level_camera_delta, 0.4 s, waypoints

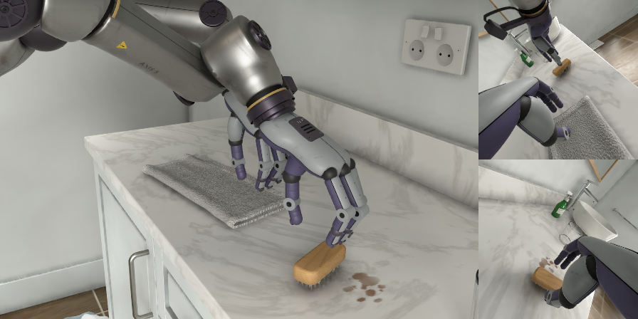R 109 313 602, 4 100 -1, 78 -4 -63, 56, tips 16 16 137, 26 87 138, 5 88 138, -15 88 134. L 25 329 798, 1 100 -2, -64 2 77, 40, tips 17 -23 137, 25 -80 138, 6 -80 138, -14 -81 134. Camera 391, 0 35 94, 100 -1 0

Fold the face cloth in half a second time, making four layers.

R501506492500500500499t500500500i500499500m500500500r500500500 L506515492500504500499t500500500i500500500m500500500r500500500
